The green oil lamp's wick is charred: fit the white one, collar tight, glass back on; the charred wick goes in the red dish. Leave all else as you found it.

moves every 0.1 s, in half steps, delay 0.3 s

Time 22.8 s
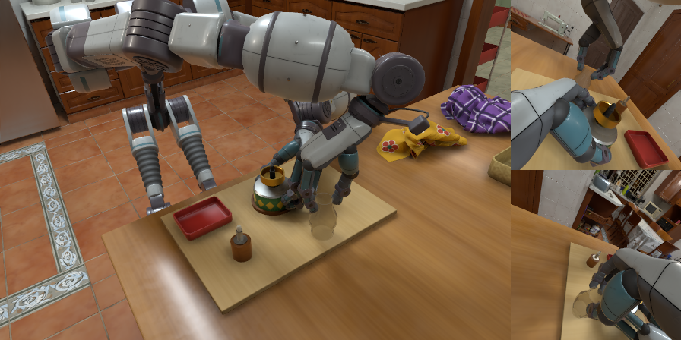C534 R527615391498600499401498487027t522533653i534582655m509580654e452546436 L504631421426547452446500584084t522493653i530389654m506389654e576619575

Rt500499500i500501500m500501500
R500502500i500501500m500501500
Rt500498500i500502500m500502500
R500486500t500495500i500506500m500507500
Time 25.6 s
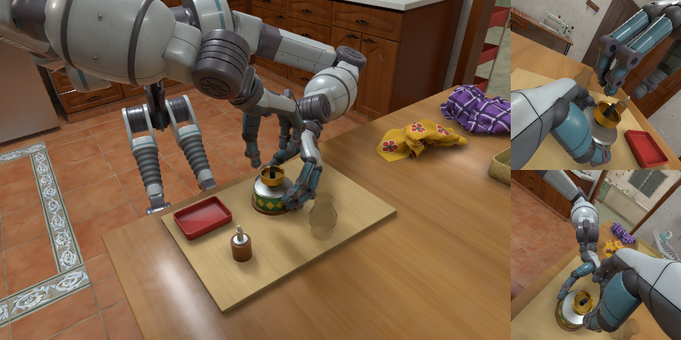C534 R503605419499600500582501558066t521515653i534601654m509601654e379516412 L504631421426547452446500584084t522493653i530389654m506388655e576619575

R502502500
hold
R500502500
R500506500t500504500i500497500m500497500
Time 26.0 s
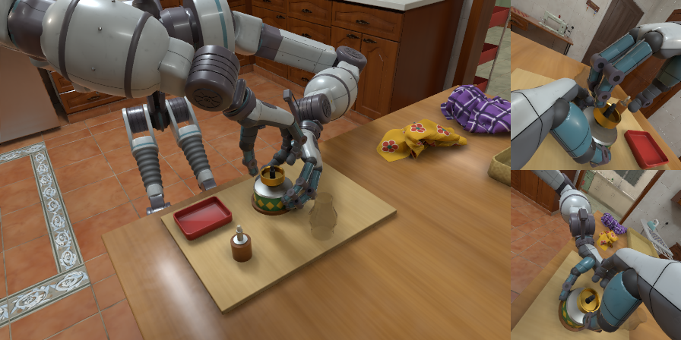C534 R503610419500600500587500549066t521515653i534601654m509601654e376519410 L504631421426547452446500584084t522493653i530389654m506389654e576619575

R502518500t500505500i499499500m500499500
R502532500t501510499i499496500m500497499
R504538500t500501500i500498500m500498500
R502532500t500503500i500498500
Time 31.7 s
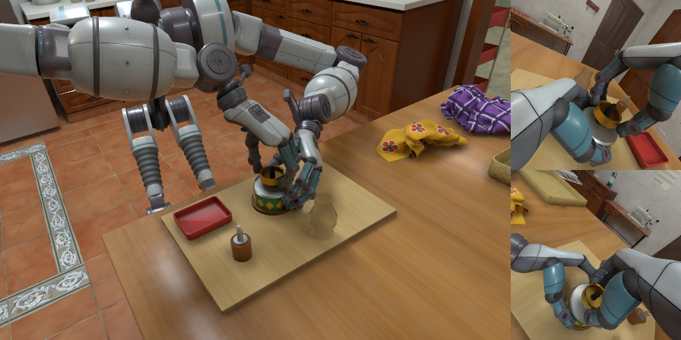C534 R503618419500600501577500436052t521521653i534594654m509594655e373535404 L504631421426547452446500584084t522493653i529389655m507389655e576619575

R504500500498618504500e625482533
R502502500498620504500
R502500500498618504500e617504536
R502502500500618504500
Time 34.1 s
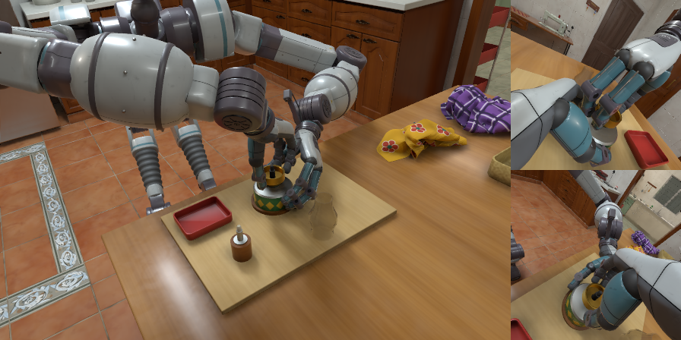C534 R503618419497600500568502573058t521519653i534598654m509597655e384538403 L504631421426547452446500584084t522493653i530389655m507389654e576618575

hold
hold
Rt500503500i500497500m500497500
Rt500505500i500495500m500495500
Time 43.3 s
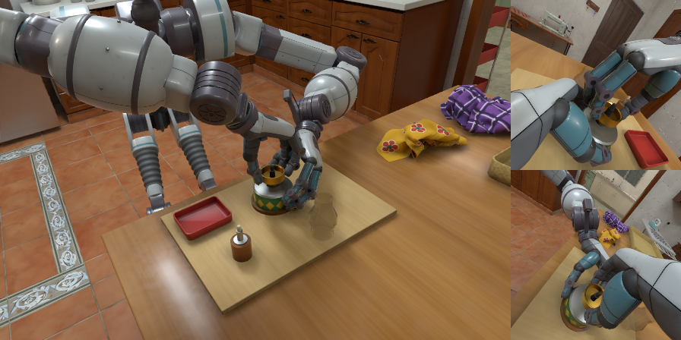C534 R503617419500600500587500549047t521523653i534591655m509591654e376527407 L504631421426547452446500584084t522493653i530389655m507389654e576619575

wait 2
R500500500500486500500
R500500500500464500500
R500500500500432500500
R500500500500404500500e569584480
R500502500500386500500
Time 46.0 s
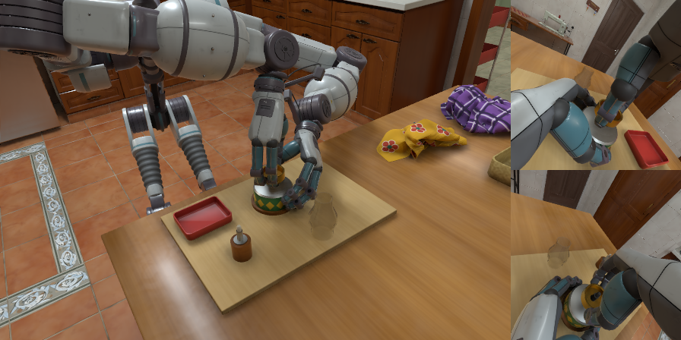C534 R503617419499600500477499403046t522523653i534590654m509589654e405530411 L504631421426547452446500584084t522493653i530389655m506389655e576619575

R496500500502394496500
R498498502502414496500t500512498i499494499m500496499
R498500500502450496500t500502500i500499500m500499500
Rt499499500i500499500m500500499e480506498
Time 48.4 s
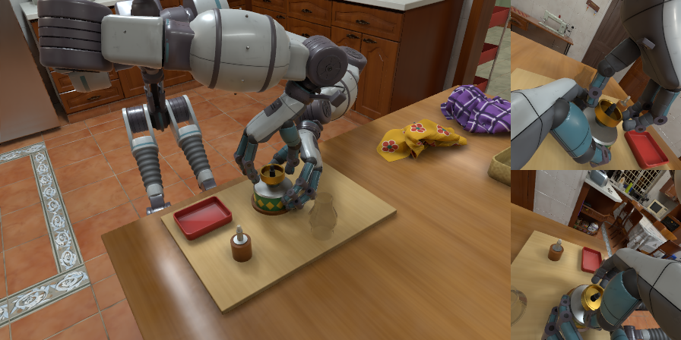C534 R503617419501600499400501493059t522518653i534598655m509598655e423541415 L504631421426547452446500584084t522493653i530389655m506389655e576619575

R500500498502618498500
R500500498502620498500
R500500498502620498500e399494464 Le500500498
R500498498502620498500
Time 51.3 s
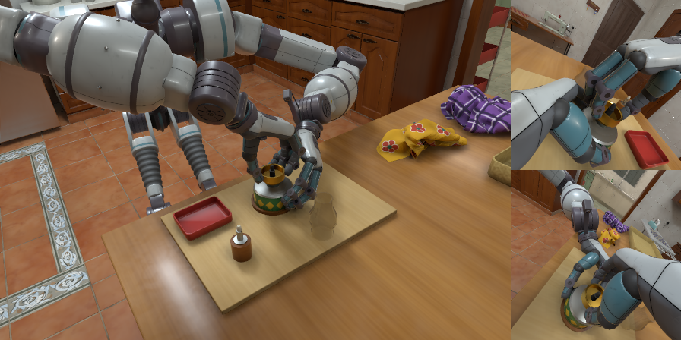C534 R503617419500600501587500549046t522524653i534591654m509591654e376526407 L504631421426547452446500584084t522493653i530389655m506389655e576619575

R500500498500436500500
R500500498500410500500
R502500500500392500500
R502500500500386502500e610554505
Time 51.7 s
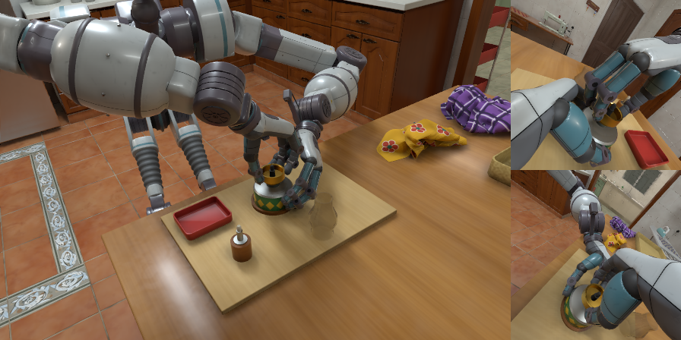C534 R503617419500600500582500558046t521524653i534591654m509591654e377530406 L504631421426547452446500584084t522493653i530389655m506389655e576619575

R502500500500384502500
R502500500500384502500
R500500500498384502500
R500500502498386502500e603500536
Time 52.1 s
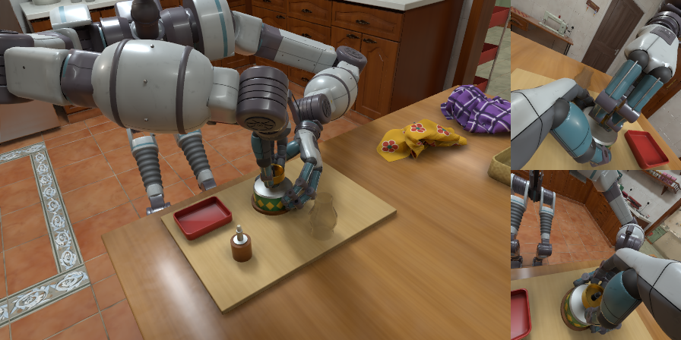C534 R503617419501600500516500599046t521524653i534591654m509591654e392545403 L504631421426547452446500584084t522493653i530389655m507389655e576619575

R500500502498386502500
R500500502496384502500e572478537
R500500502496384502500e552464534
R500500502496384502500
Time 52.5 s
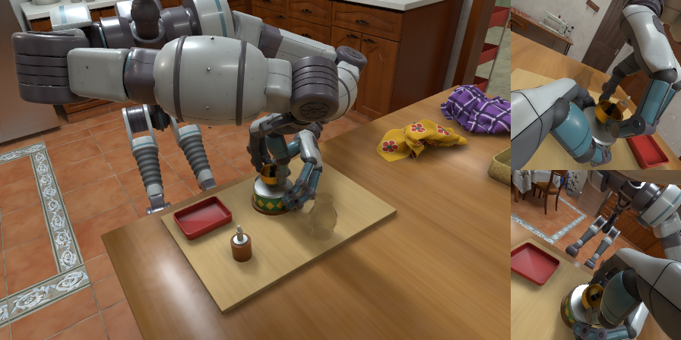C534 R503616419501600501440500580046t521524653i534591654m509591654e412549408 L504631421426547452446500584084t522493653i530389655m507389655e576619575

R500498500496384502500
R498500500496384500500e496450514
R500498500496386500500e487410525
R498498500496386500500e473394527
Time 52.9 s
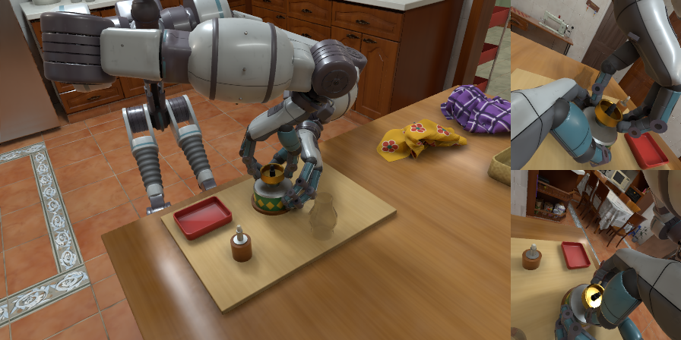C534 R503616419501600501403501523046t521524653i534591654m509591654e423544414 L504631421426547452446500584084t522493653i529389655m507389655e576618575

R498498500498384498500
R496500500500384498500
R496498498500384498500
R498498500498384498500e396512456
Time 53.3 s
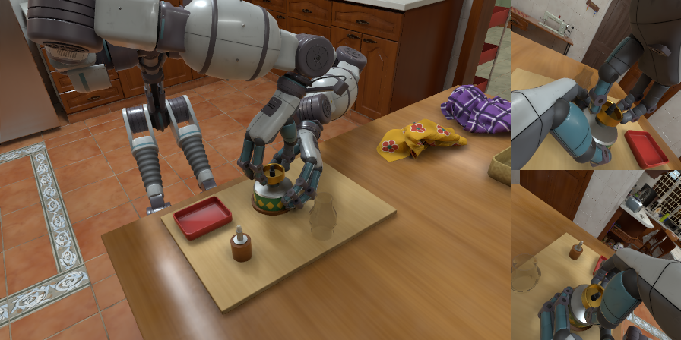C534 R503616419500600500416500446046t521524653i534591654m509591654e421530418 L504631421426547452446500584084t522493653i529389655m507389655e576619575

R498496500498386496500e383538446
R496498498500386496500
R496496498500414496500
R496498500500456496500
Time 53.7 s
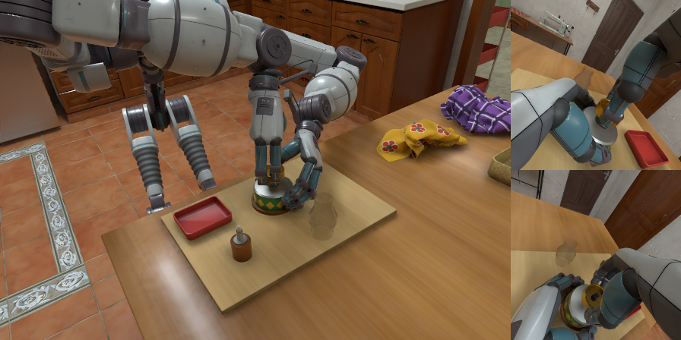C534 R503616419499600500491500400046t522524653i534591654m509591654e405526413 L504631421426547452446500584084t522493653i529389655m507389655e576619575

R502498502
hold
hold
R500486500
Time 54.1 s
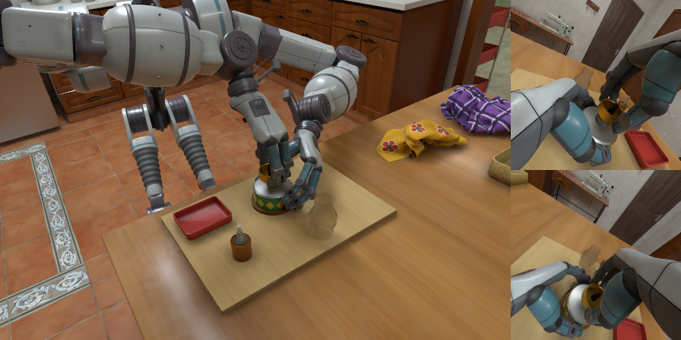C534 R502616419500600499539500408046t522524653i534591654m509591654e387531406 L504631421426547452446500584084t522493653i529389655m507389655e576618575

R500470500
R500454500 Lt498483499i500511500m499507499
R500450498
R501450488500498500500
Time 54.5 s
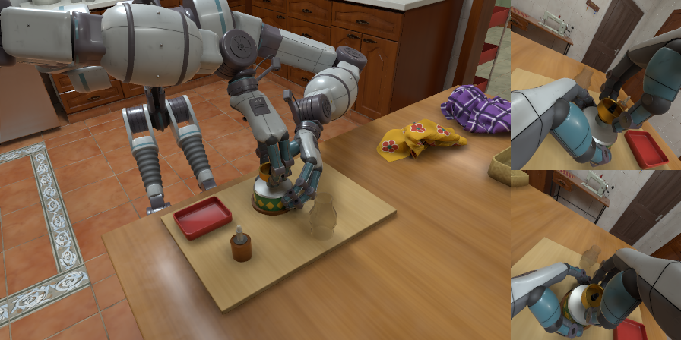C534 R503614419501600500539500408046t522524653i534591654m509591654e386531406 L504631421426547452446500584084t522493653i529389655m507389655e576619575

R501456476500496500500
R502474450500492500500
R503494424502490500500e469510492
R505508402502488500500
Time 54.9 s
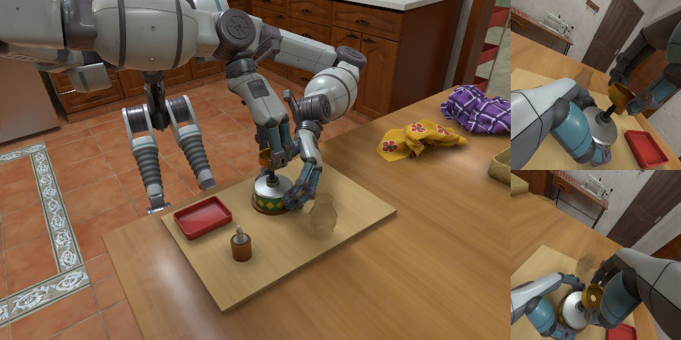C534 R503604418501600500540499408046t522524653i534591654m509591654e384527407 L504631421426547452446500584084t522493653i530389655m506389654e576619575

R504510394500488500500
R506518396498488498500
R505530406498488498500
R502556428500490498500
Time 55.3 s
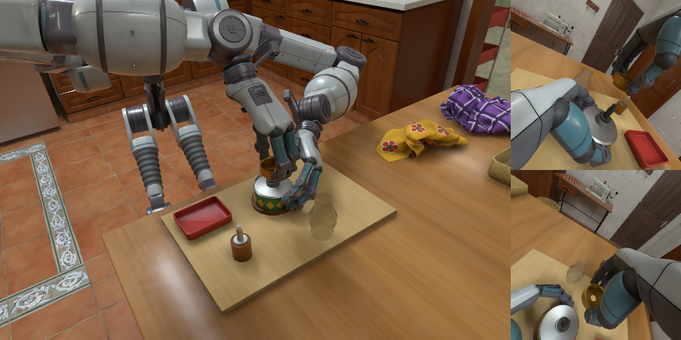C534 R504603402500600501546501411046t522524653i534591654m509591654e379529406 L504631421426547452446500584084t522493653i530389655m506389654e576619575

R502578452500494500500e498546486
R503594478498496500500e510548487
R503594494e509544489
R500578502e505540491
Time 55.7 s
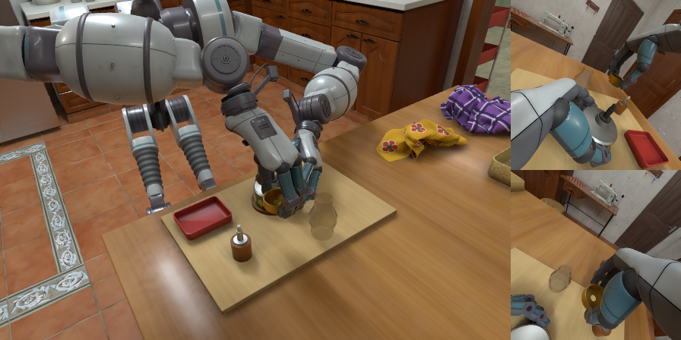C534 R504611385500600501553501415046t522524653i534591654m509591654e375537403 L504631421426547452446500584084t522493653i530389655m506389654e576619575

R500556502e503526494
R500536502
R500524502
R502510500
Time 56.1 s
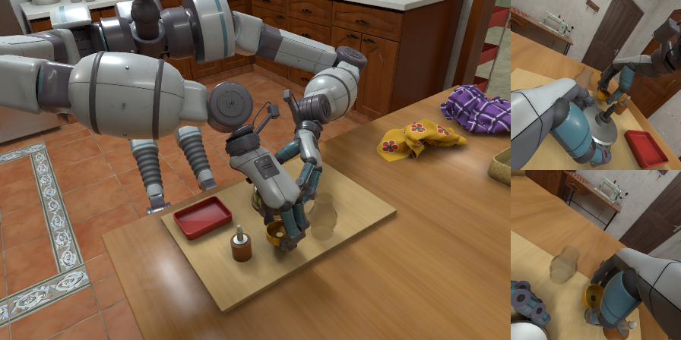C534 R505628383500600500554500416046t522524653i534591654m509591654e377546401 L504631421426547452446500584084t522493653i530389655m506389654e576619575

hold
R500502500
hold
hold
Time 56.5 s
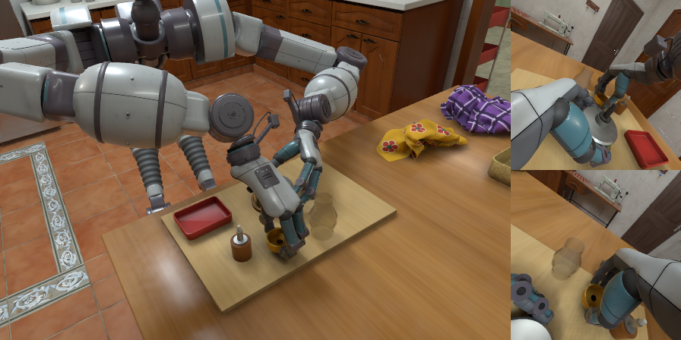C534 R505632383500600500554500416046t522524653i534591654m509591654e378549400 L504631421426547452446500584084t522493653i530389655m506389654e576619575

Rt500509499i499496500m500496499
R500502498500502500500t501500500i500499500m500499500
Rt500499500i500501500m500501500
R500502500500500500500
Rt499500500i500501500m500501500
R500498500t500499500i500501500m500501500
R500480500t500495500i500505500m500506500 Lt497483500m500508500
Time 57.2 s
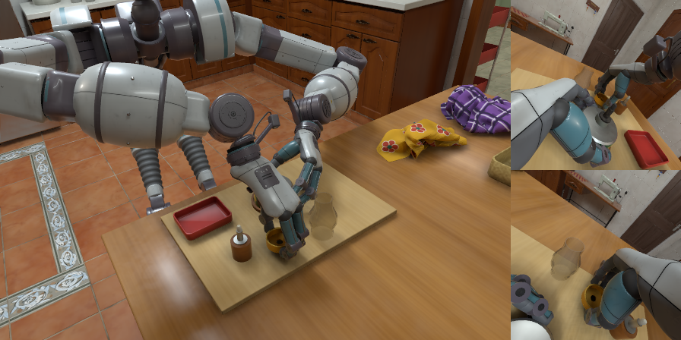C534 R505632383500600500553500415049t522522653i534591655m509591654e378549400 L504631421426547452446500584084t522493653i530389655m506389654e576619575

R502458498t500501500i500499500m500501500
R502434498i500495500
R500422500t500502500i500495500m500499500
R499410506i500495500m500501500e488448513
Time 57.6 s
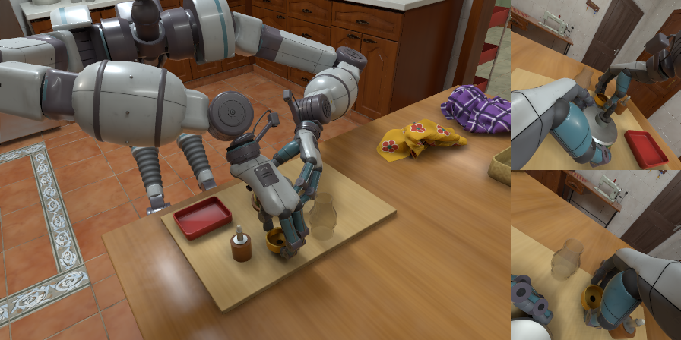C534 R504630383500600500553500415055t522519653i534595654m509595654e377548400 L504631421426547452446500584084t522493653i530389655m506389654e576619575

R500406516t500501500i499500500m500499500
R498426538498500500500t500508499i499498499m500496499
R497456564496500498500t500502500i500499500m500499500
R496482588496500498500t500504500i500497500m500497500
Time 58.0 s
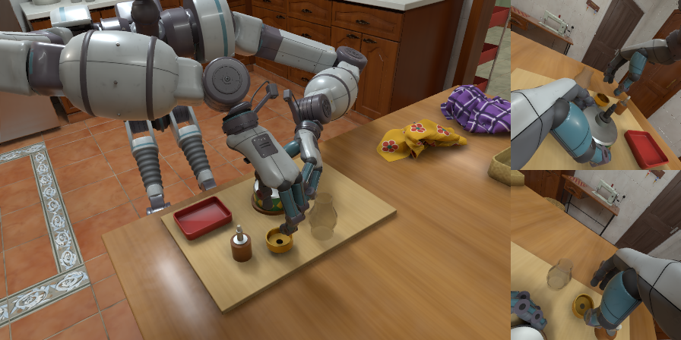C534 R505613384501600500553500415050t522521653i534589654m509595654e376541402 L504631421426547452446500584084t522493653i530389655m506389654e576619575

R494500604496500498500t500503501m500496501e509476509
R496508608496500498500t500504500e519476510
R496508604496500498500t500504500m500495500
R497508582t500506499i500497500m500497499
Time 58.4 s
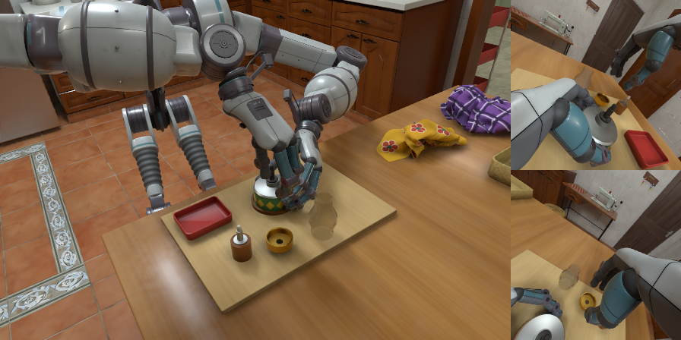C534 R504605398502600497553497415043t522526653i533587654m509592654e374533404 L504631421426547452446500584084t522493653i530389655m506389654e576619575

R497506558498500500500t500501500i500500501m500498500
R499502530t500504499i500499500m500498499
Rt499499500i500501500m500499500
hold
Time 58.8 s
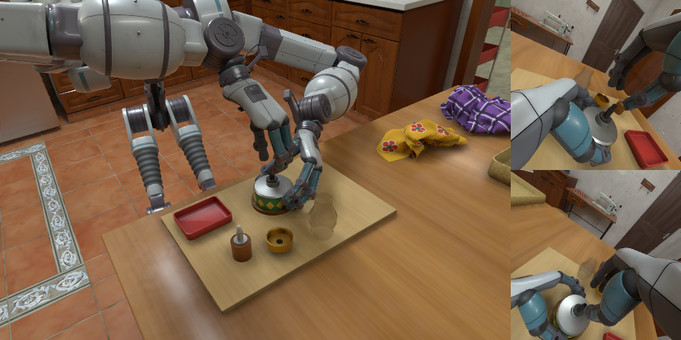C534 R503606417504600494553493415034t522531653i533585654m509586654e378530406 L504631421426547452446500584084t522493653i530389655m506389654e576619575

hold
R500514500t500502500i500497500m500498500
R500526502t500504500i500495500m500496500
R500536502m500496500
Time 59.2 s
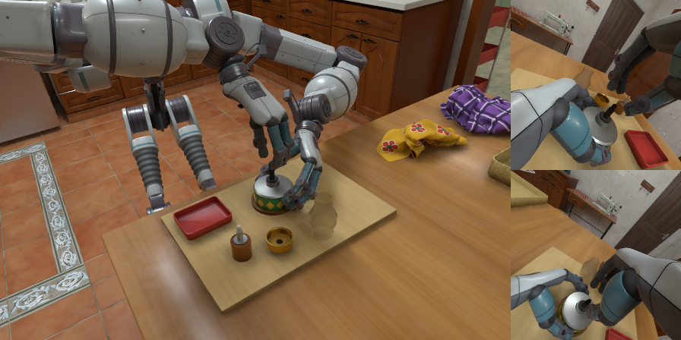C534 R502607419504600494553493415033t521531653i533585655m509585654e379529406 L504631421426547452446500584084t522493653i530389655m506389654e576619575

R500536502t500504500i500495500m500496500
R500536502t500503500m500496500
R500532502t500501500i500499500m500499500
R500520500t500505499i500497499m500498499
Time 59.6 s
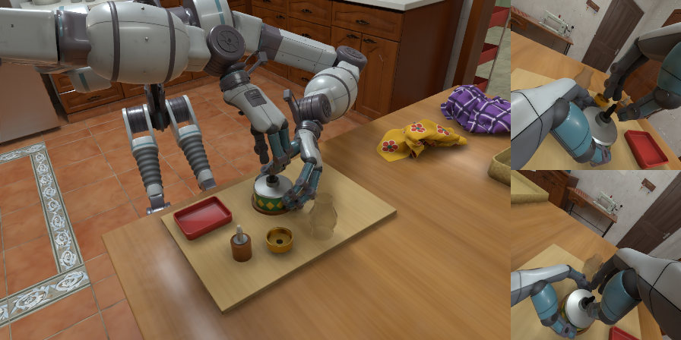C534 R503612419504600494553493415026t521535653i533581655m509581654e380531405 L504631421426547452446500584084t522493653i530389655m506389654e576619575

R500508500t500501500i501500500m500499500
Rt500501500i500499500
Rt500498501m500501501
Rt500502500i500496500m500497500
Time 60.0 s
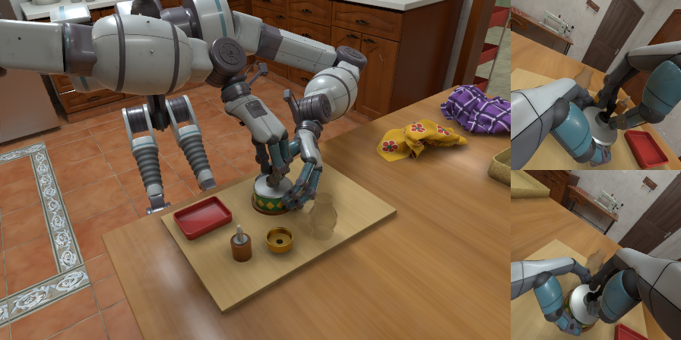C534 R502617420504600494553493415021t522537653i533578654m509579654e382535404 L504631421426547452446500584084t522493653i530389655m506389654e576619575

Rt500504500i500496500m500496500
Rt500505500i500496500m500495500
Rt500504500i500495500m500496500
Rt500504500m500496500
Rt500504500i500495500m500495500
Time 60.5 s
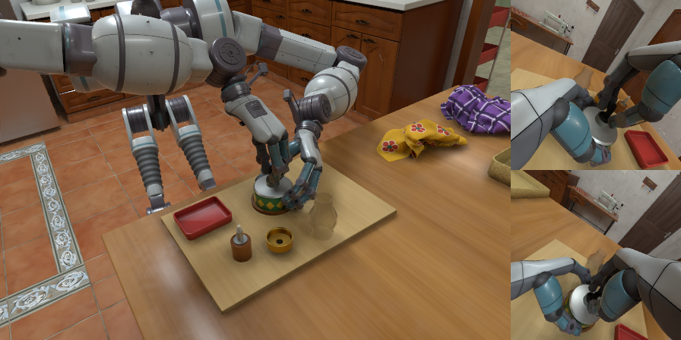C534 R502617420504600494553493415014t522540653i534574654m509575654e382535404 L504631421426547452446500584084t522493653i530389655m506389654e576619575

Rt500504500i500495500m500495500
Rt500504500i500495500m500495500
Rt500499500i500500499m500495500
Rt500502499i499498499m500500499
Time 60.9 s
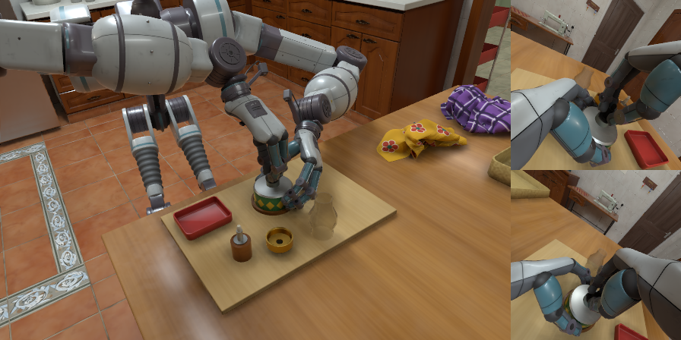C534 R502617420504600494553493415006t522544653i534570655m509571654e382535404 L504631421426547452446500584084t522493653i530389655m506389654e576619575

Rt500506498i499497499m500499499
Rm500499498
hold
Rt500506499i499496499
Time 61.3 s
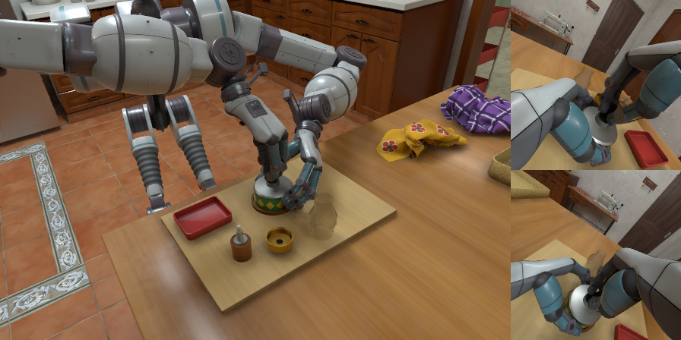C534 R502617420504600494553493415002t522545653i534568654m509567654e382535404 L504631421426547452446500584084t522493653i530389655m506389654e576619575

hold
hold
Rm500497499
R500494500
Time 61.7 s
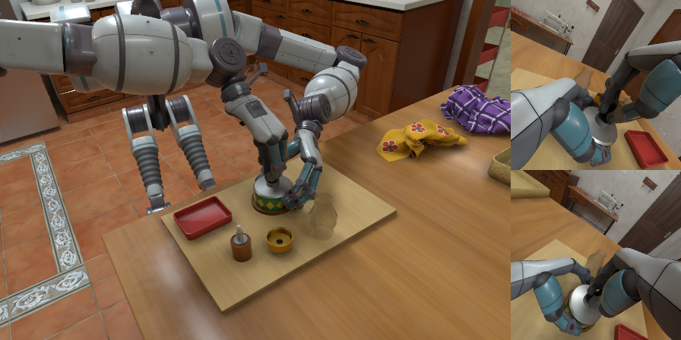C534 R502617420504600494553493415001t522547653i534567655m509568654e382535404 L504631421426547452446500584084t522493653i530389655m506389654e576619575

R500480500e497482506
R500460498
R500442498
R496438498
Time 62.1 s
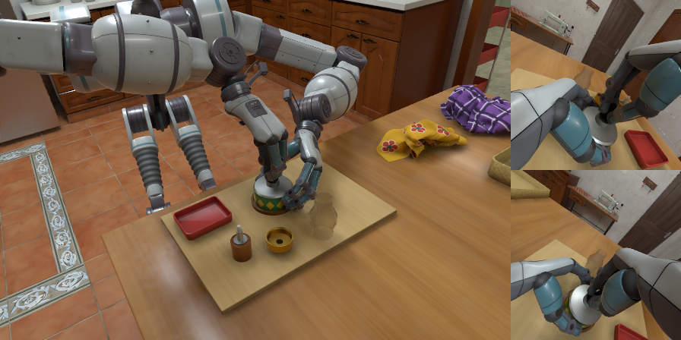C534 R502617420504600494553493415000t521547653i534567655m509568654e381535404 L504631421426547452446500584084t522493653i530389655m506389654e576619575

R487442494502500498500
R465460486507500491500
R438484475512500479500e385526489
R416506464520500470500t501506498e344544490
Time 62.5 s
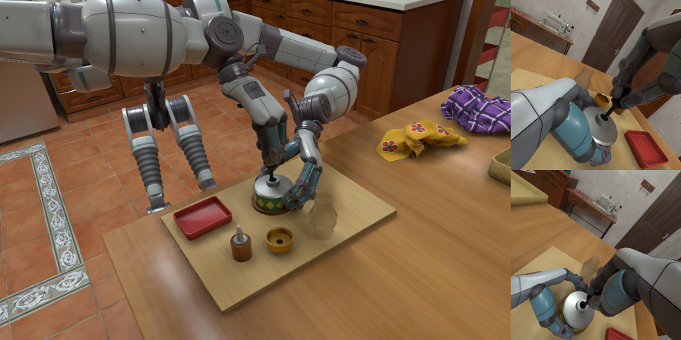C534 R502607420504600494553493415000t521547653i534567655m509568654e379529406 L504631421426547452446500584084t522493653i530389655m506389654e576618575

R406514461524500465500t501507497i499496498e325558500
R404514461525500461500t501509497i499495498m500496498e316578511
R404520461525500459500e316598523
R404520459527500459500e318598539
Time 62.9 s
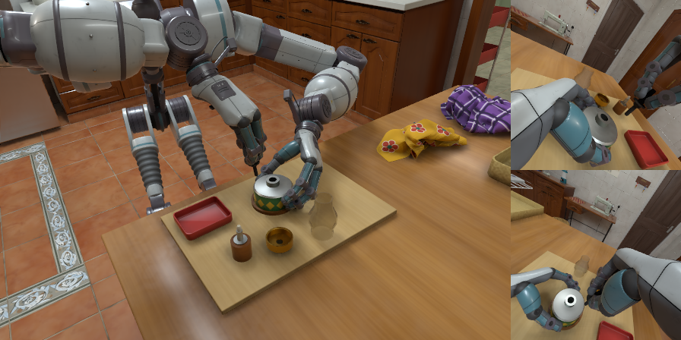C534 R492602416516599502552493415000t521547653i534567655m509568654e359532405 L504631421426547452446500584084t522493653i530389655m506389654e576619575

R404526459529500457500e331600555
R410534463529500455500e345594567
R427546469529500455500
R448556478527500457500
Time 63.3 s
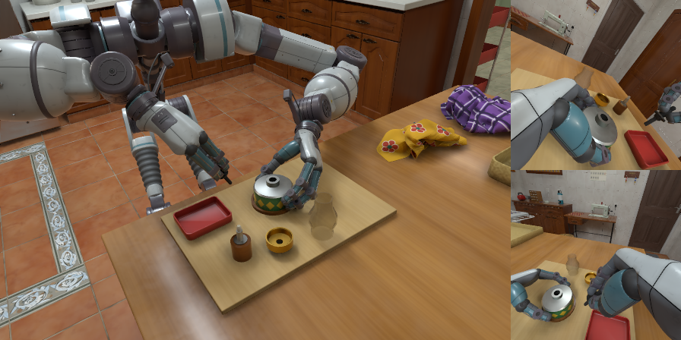C534 R472605407546587520550494414000t522547653i534567655m509568654e323549409 L504631421426547452446500584084t522493653i530389655m506389655e576618575

R471560487522500466500
R487552494515500478500
R498532500507500489500
Rt500505498i499497499m499498499
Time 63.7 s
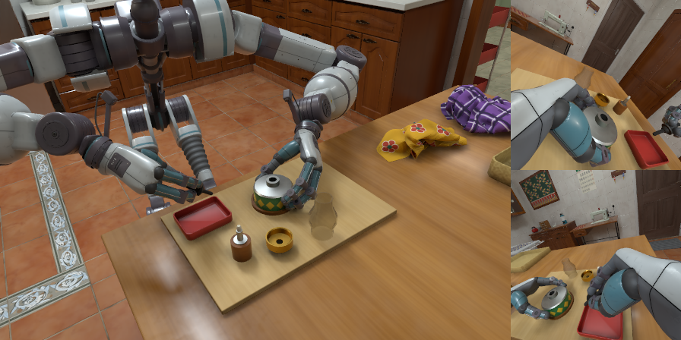C534 R459614403568564535549495413000t522547653i534567655m509568654e297567421 L504631421426547452446500584084t522493653i530389655m506389655e576618575

hold
hold
hold
hold
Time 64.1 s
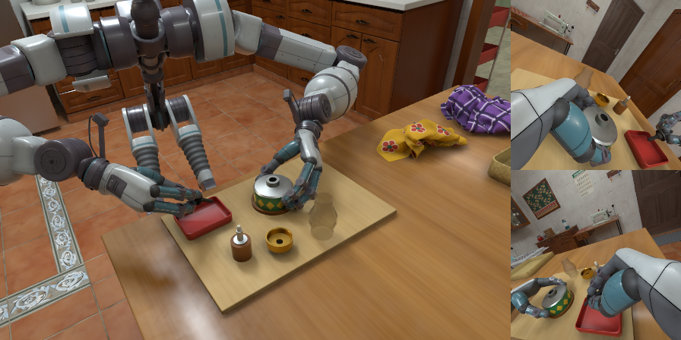C534 R459619402573557538549496413000t522547653i534567655m509568654e294574423 L504631421426547452446500584084t522493653i530389655m506389655e576618575

R502500498
hold
hold
hold
R500518500
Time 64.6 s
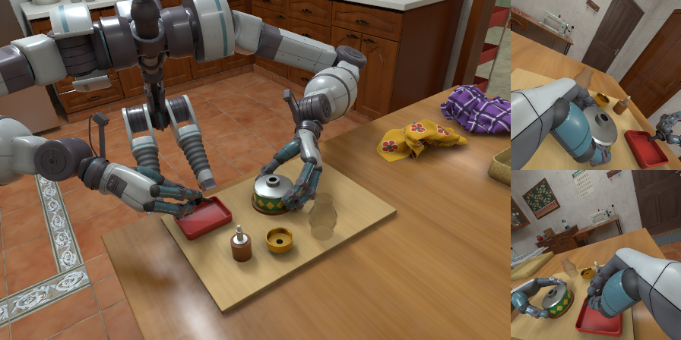C534 R459619402573557538549496413000t521547653i534567655m508568654e294574423 L504631421426547452446500584084t522493653i530389655m506389655e576618575

R500534500
R500546500
R500540500500500498500
R500526500
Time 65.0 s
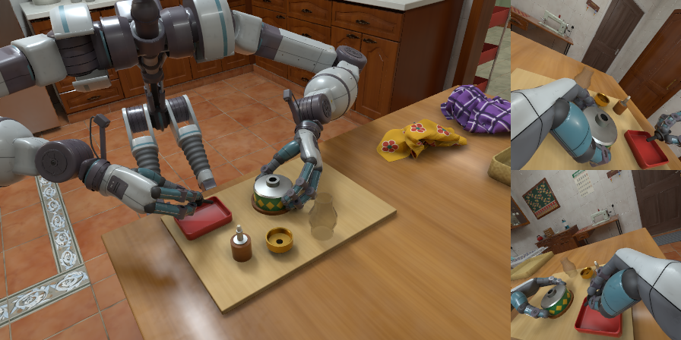C534 R459619402573557538549496413000t521547653i534567655m508568654e295575423 L504631421426547452446500584084t522493653i530389655m506389655e576618575

hold
R500502500
R500502500
hold
